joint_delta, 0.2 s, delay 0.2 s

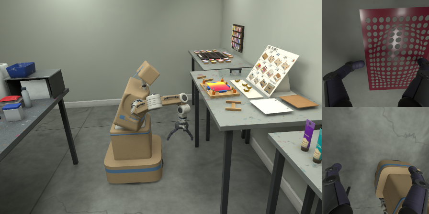R joints 170 51 -142 106 -84 33 -57, 397 -431 537, -14 0 -99, -98 -12 14, 126, tips 0 -87 138, 0 87 138. L joints -9 24 -6 66 -19 -28 28, 88 405 -4, -3 0 -100, -100 0 3, 114, tips 0 100 128, 0 -31 127. Torso joints 8. Base. Camera 298 -1846 1412, -1 92 -40, 100 -1 -6

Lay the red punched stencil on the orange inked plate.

Rt500500500i500500500 L467510515559484469521497t500497502i500500503 B500500500
